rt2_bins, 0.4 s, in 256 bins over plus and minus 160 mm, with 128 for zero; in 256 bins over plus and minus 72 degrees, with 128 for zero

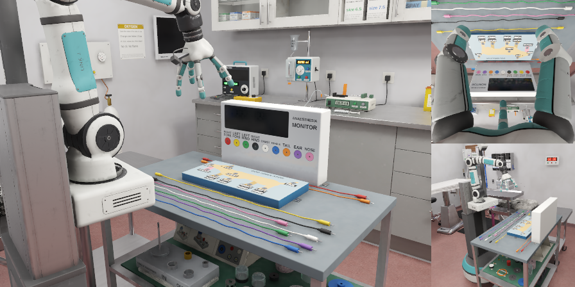R 474 92 409, 29 5 -96, 65 72 24, 158, tips 0 -90 147, 85 -28 147, 53 73 147, -53 73 147, -85 -28 147. Base. Camera -259 -909 537, 59 77 -26, 79 -61 -2

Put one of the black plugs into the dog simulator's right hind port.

0 128 128 100 128 128 128 0 128 128 128 128 128 128 128 128 128 128 128 128 128 128 128 128 128 128
